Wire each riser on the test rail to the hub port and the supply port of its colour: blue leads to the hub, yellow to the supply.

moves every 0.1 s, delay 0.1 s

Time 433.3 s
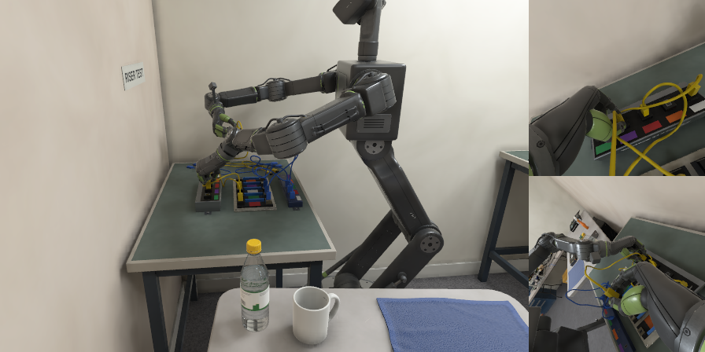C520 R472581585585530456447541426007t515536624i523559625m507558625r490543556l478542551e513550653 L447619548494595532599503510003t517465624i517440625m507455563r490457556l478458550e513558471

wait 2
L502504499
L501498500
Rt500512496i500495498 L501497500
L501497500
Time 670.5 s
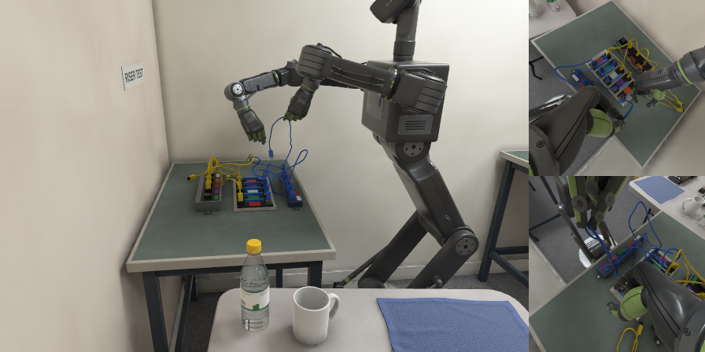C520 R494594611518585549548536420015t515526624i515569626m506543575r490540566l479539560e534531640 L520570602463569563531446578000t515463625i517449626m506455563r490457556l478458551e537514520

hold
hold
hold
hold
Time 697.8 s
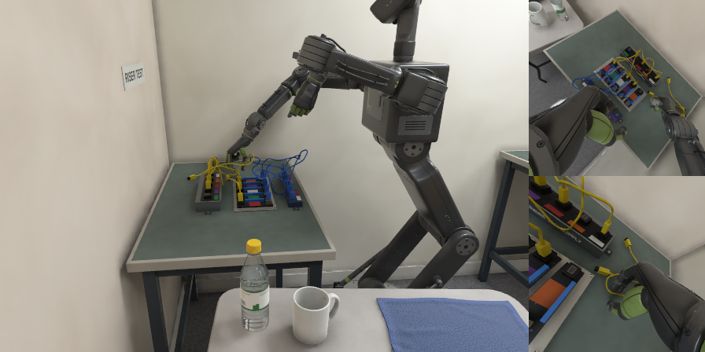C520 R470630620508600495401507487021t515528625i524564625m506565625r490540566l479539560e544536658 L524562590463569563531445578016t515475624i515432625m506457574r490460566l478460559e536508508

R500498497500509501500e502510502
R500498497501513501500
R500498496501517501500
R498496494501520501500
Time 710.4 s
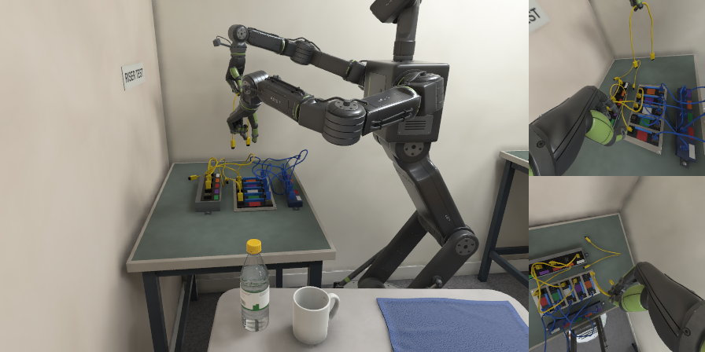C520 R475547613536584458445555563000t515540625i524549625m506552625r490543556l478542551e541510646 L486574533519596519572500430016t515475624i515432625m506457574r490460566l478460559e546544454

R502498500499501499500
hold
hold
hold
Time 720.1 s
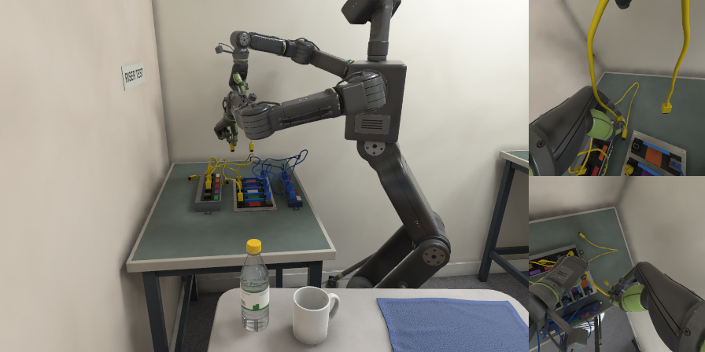C520 R478555618537584461448554567000t515540625i523549625m506552625r490543556l478542551e543512656 L465597600519597518571499430001t515464624i516442625m507455563r490457556l478458551e496553501

R512530516505502498500 L502511496502514500500
R509532515506502498500e502510507 L503512496502515500500
R506533512506502497500 L504513495501515500500
R501532508506502498500 L506515495501515500500
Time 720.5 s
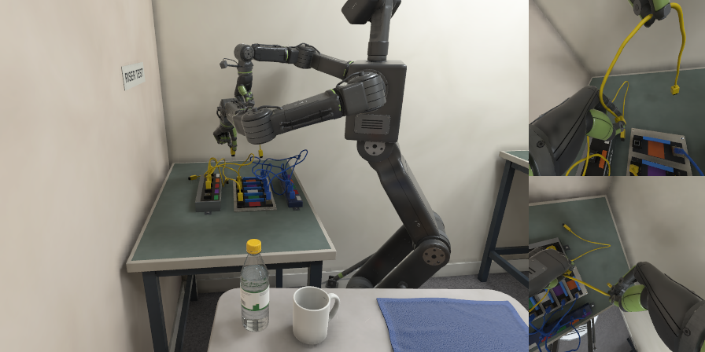C520 R482569625539586466452550572000t515540625i523549625m506552625r490543556l478542551e545516660 L466602599523596515555500416001t515464624i516442625m507455563r490457556l478458551e497557500

R497530505506502498500 L506515494501515500500
R493527501505502498500 L506515494501515500500e503508504
R491524497504502498500 L506515494501514500500e502507505
R490519496504502499500 L506515494501512500500
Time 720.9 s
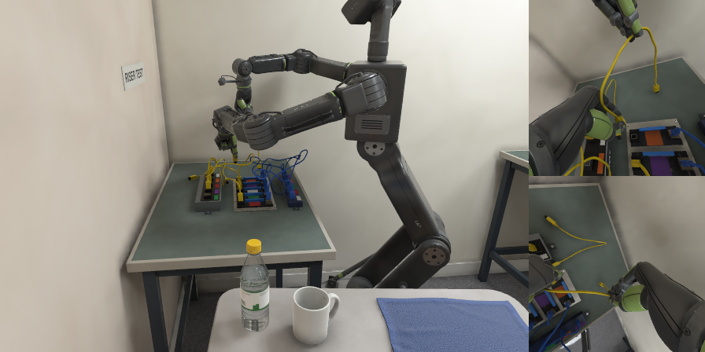C520 R480582627541587472456546577000t515540625i523549625m506552625r490543556l478542551e540522656 L468609596526596511535501406001t515464624i516442625m507455563r490457556l478458551e498561501

R491516496503502499500 L507514494501511500500
R493510497502501500500 L506511495501510500500
R496507497502500500500 L505509496501508500500
R498504498 L504506498500505500500
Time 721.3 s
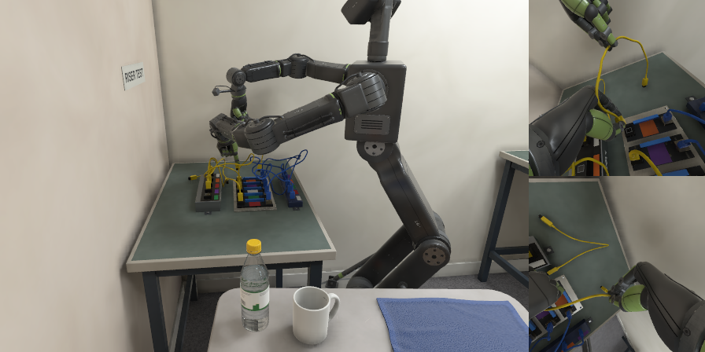C520 R476588626541587474458543580000t515540625i523549625m506552625r490543556l478542551e537525651 L471615594528596508520502402001t515464624i516442625m507455563r490457556l478458551e499565502

R499502499 L503504499500503500500
R500500500
hold
hold
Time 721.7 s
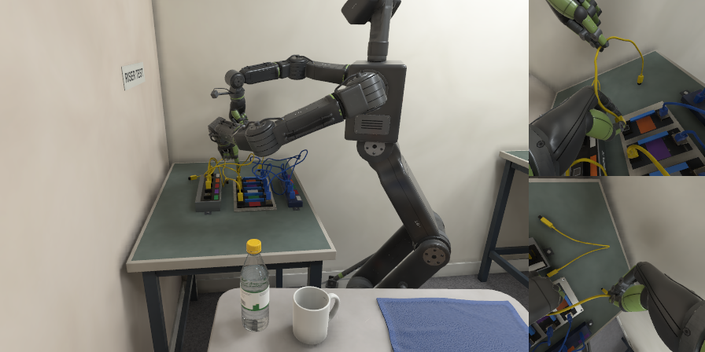C520 R475589625541587475458543580000t515540625i523549625m506552625r490543556l478542551e536526650 L471617594528596507516503401001t515464624i516442625m507455563r490457556l478458551e499566503

L503507498502501502500
L504514498504501503500
L503513498
L501506500
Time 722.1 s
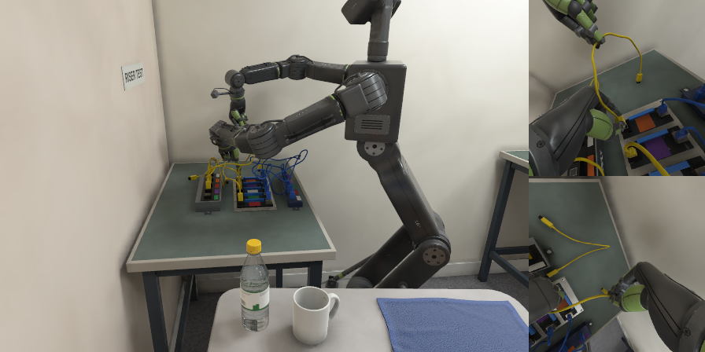C520 R475589625541588475458543580000t515540625i523549625m506552625r490543556l478542551e536526650 L472621593526596510515506401001t515464624i516442625m507455563r490457556l478458551e501569501

L501502501
hold
hold
hold
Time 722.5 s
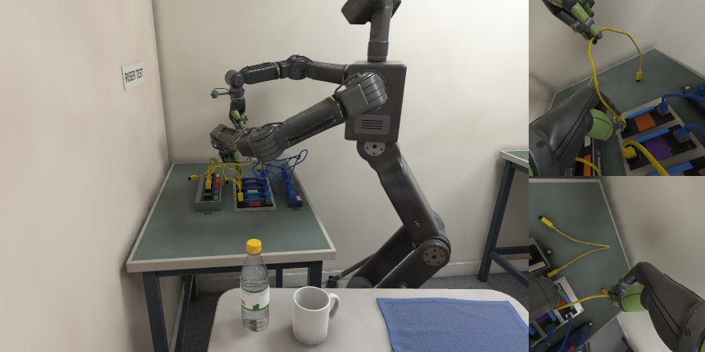C520 R475589625541588475458543580000t515540625i523549625m506552625r490543556l478542551e536526650 L472623593526596510515506401001t515464624i516442625m507455563r490457556l478458551e501569502

L500499500499500499500
L500499501498500499500
L501501501
L501503500499500500500
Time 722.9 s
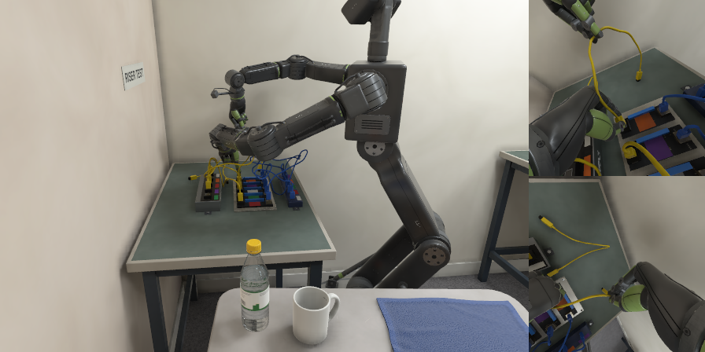C520 R475589625541588475458543580000t515540625i523549625m506552625r490543556l478542551e536526650 L472623594527596509515505401001t515464624i516442625m507455563r490457556l478458551e501569503

L501504499
L502505499
L502505499
L502505499
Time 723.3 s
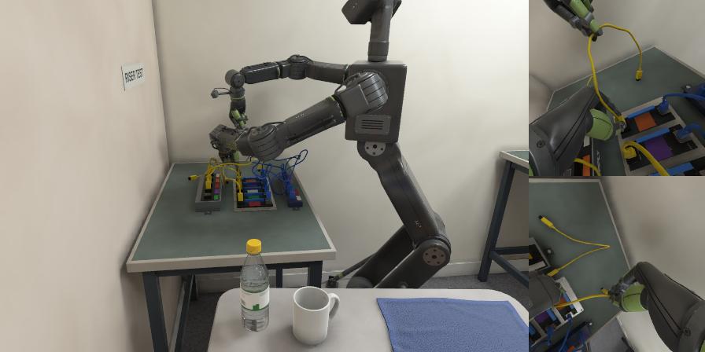C520 R476589625541588475458543580000t515540625i523549625m506552625r490543556l478542551e536526650 L472624593527596508515504401001t516464624i516443625m507455563r490457556l478458551e501569504

hold
hold
hold
hold
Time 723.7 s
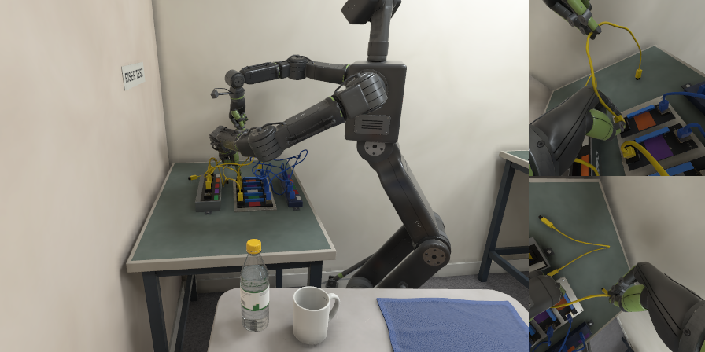C520 R476589625541588475458543580000t515540625i523549625m506552625r490543556l478542551e536526650 L472625594527596508515504401001t516464624i516443625m507455563r490457556l478458551e501570504

R501499500
hold
hold
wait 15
L501499500
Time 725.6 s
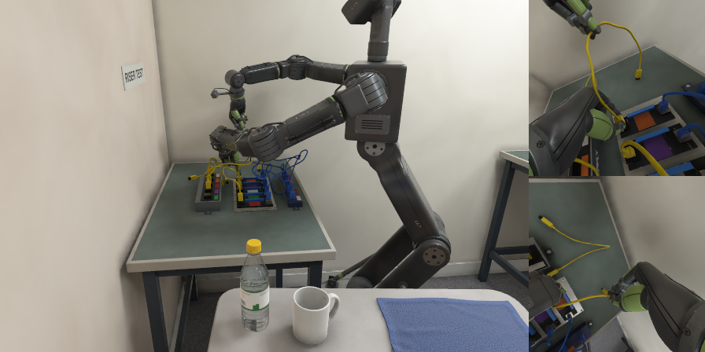C520 R475589625541588475458543580000t515540625i523549625m506552625r490543556l478542551e536526650 L472625594527596508515504401001t516465624i516443625m507455563r490457556l478458551e501570504

L500498500500501500500
L500499500500500500500
L501500500500498500500
L502501500500501500500
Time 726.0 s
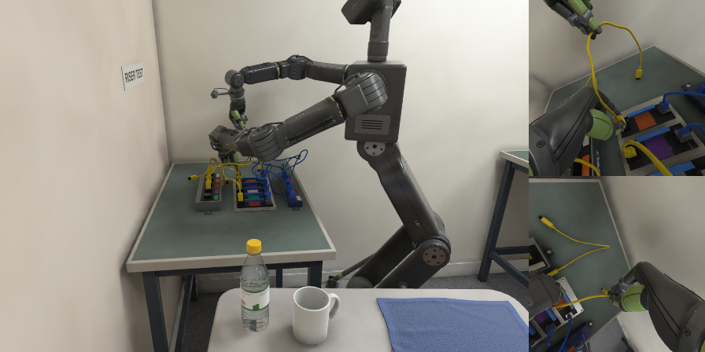C520 R475589625541588475458543580000t515540625i523549625m506552625r490543556l478542551e536526650 L471625594527596508516504401001t516465624i516443625m507455563r490457556l478458551e501570504

L502502499500505500500
L501502500500503500500t499490497
L501502500500499500500
L501502499
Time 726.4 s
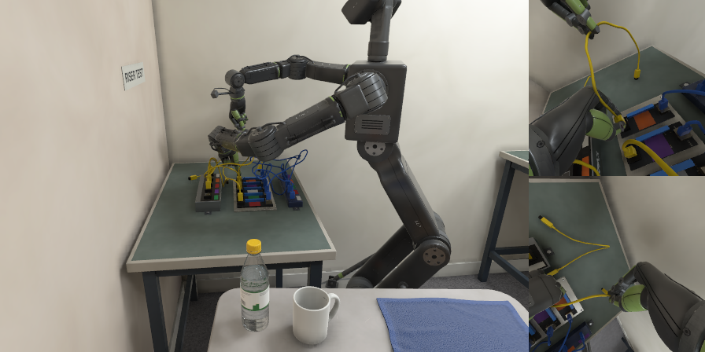C520 R475589625541588475458543580000t515540625i523549625m506552625r490543556l478542551e536526650 L472625594528596508513504401001t516465624i516443625m507455563r490457556l478458551e501570505

hold
hold
hold
L501500499500498501500
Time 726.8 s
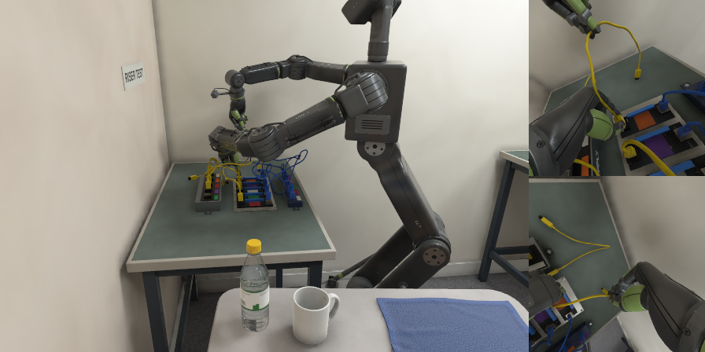C520 R475589625541588475458543580000t515540625i523549625m506552625r490543556l478542551e536526650 L472625594528596508513504401001t515465624i516443625m507455563r490457556l478458551e501570505

L501500499500497501500
L501501499500501500500
L502502499500505500500
L502502499499503500500
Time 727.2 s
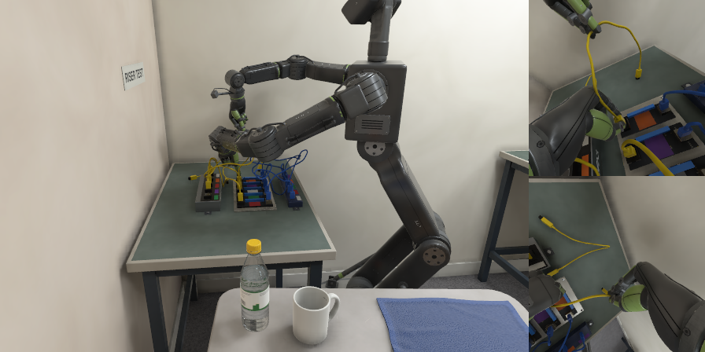C520 R475589625541588475458543580000t515540625i523549625m506552625r490543556l478542551e536526650 L472625593528596508512505401001t515465624i516443625m507455563r490457556l478458551e501570505

L501502499499499500500
L501502499500498500500
hold
hold
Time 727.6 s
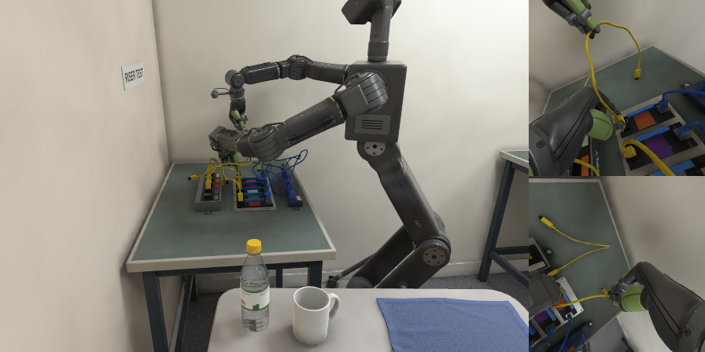C520 R475589625541588475458543580000t515540625i523549625m506552625r490543556l478542551e536526650 L472625593528596508514505401001t515465624i516443625m507455563r490457556l478458551e501570504

Lt501482493i503516493m500501501r500500501l500500501
Lt502474489i505524489
L501504499t502474488i505525488
L501505498t502474488m500500499
L502507498r500500499
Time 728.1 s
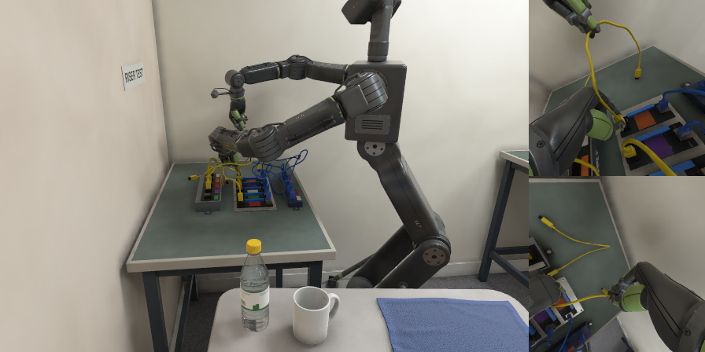C520 R476589625541588475458543580000t515540625i523549625m506552625r490543556l478542551e536526650 L471625593528596508514505401000t515463623i516443625m507455564r490457557l478458551e501570504

L502508498l500500499
L502509498
L502511498e500501503
hold
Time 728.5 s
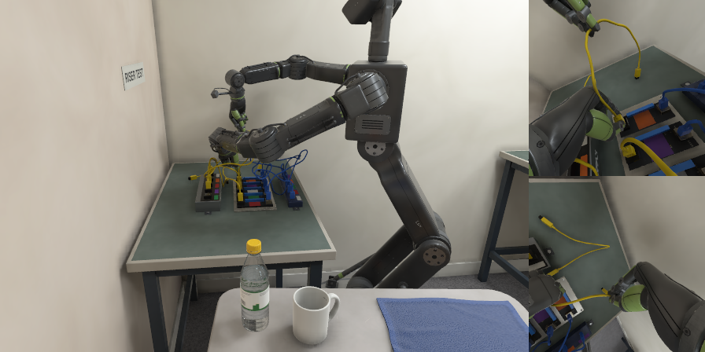C520 R476589625541588475458543580000t515540625i523549625m506552625r490543556l478542551e536526650 L472626594528596509514505401000t516463623i516443625m507455563r490457556l478458551e501570505

hold
hold
Lt503468484i507532482
Lt503466483i507534481
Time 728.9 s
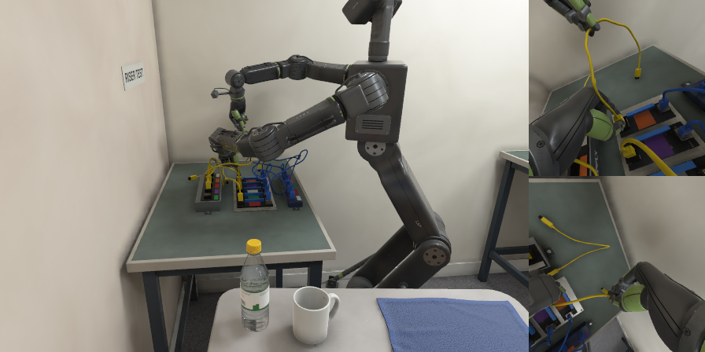C520 R476589625541588475458543580000t515540625i523549625m506552625r490543556l478542551e536526650 L471626594528596509514505401000t516463623i516443625m507455563r490457556l478458551e501570505

L502510497t503466482i507534480
L502512497
L502513497t504466482
L502514496
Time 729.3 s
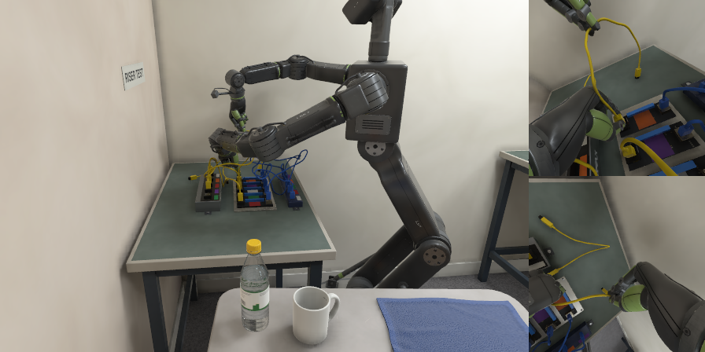C520 R476589625541588475458543580000t515540625i523549625m506552625r490543556l478542551e536526650 L471626593527596509514506401000t516462623i516443625m507455563r490457556l478458551e501570505

L502514496
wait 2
Lt505462478i508538476
L502511497t505461477i508539475
L502512496
L502514496
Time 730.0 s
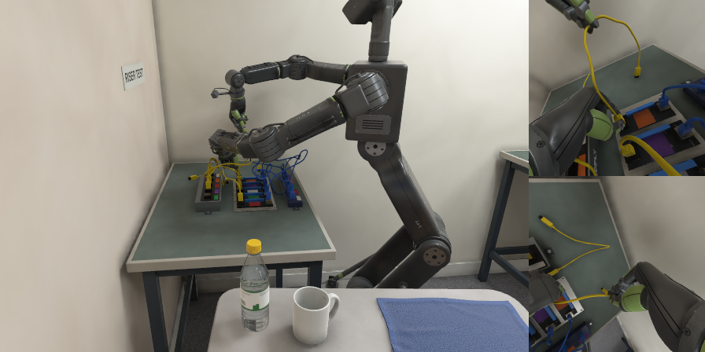C520 R476589625541588475458543580000t515540625i523549625m506552625r490543556l478542551e536526650 L471627593528596509514506401000t516462623i516442625m507455563r490457556l478458551e502571505

L502514496
hold
hold
L502505498
L502498499
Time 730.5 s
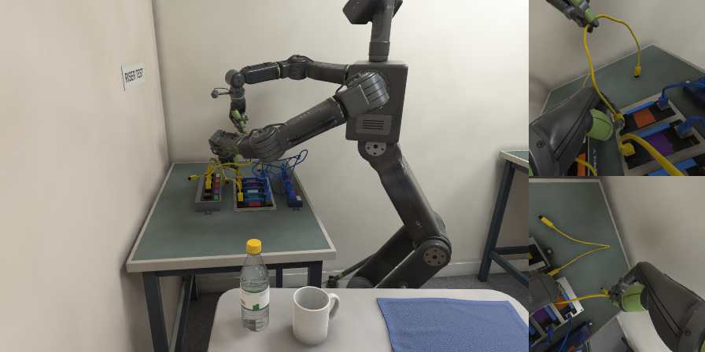C520 R476589625541588475458543580000t515540625i523549625m506552625r490543556l478542551e536526650 L472628593528596510514506401000t516461622i516441625m507455563r490457556l478458551e502571505

L501497500
L501497500
hold
hold
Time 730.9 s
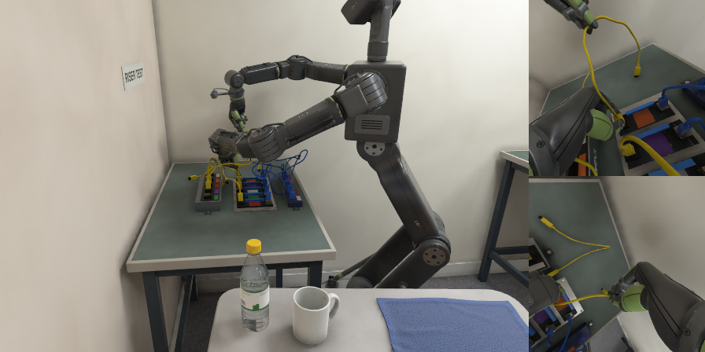C520 R475589625541587475458543580000t515540625i523549625m506552625r490543556l478542551e536526650 L472627593528596508513504401000t516461623i516441625m507455563r490457556l478458551e501570504

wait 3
L501497499
L501496499
hold
hold
L501497499
L501498499t504470485i506532483
Lt501489496i502512496
Lt500501500i500499500
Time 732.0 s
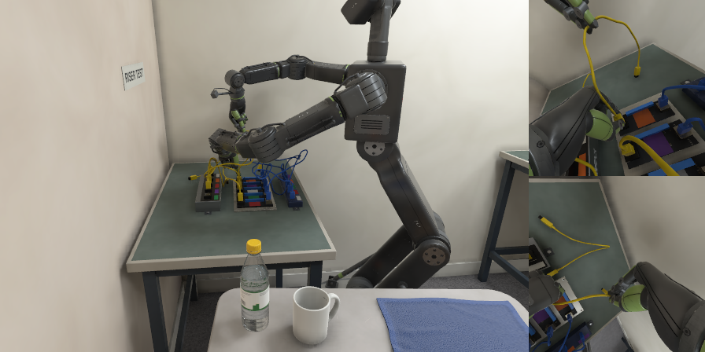C520 R475589625541588475458543580000t515540625i523549625m506552625r490543556l478542551e536526650 L472627593528596508514505401000t516462623i516441625m507455563r490457556l478458551e502570504

Lt500503500i499497500
Lt500504500i499496500
Lt500511501i500491500m500501505r500500503l501502503
Li500492500m500501504r500501504l500501503
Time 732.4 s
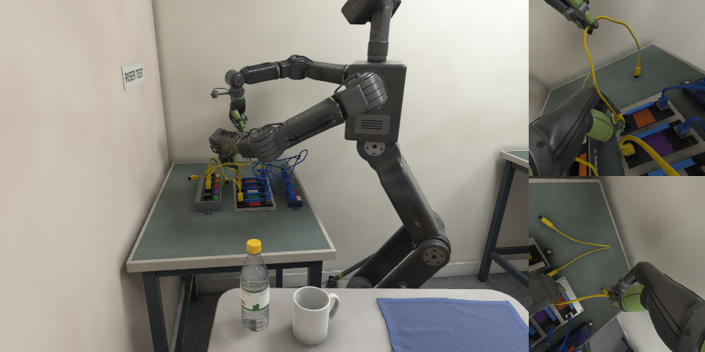C520 R475589625541588475458543580000t515540625i523549625m506552625r490543556l478542551e536526650 L472627593528596508514505401005t515466623i515437625m507455563r490457556l478458551e501570504

Li500497500m500501508r500502507l501502506
Lm500500506r500501504l500501503
Lm499500506r500500504l501502503
L501498500m499500502r500500502l501501503
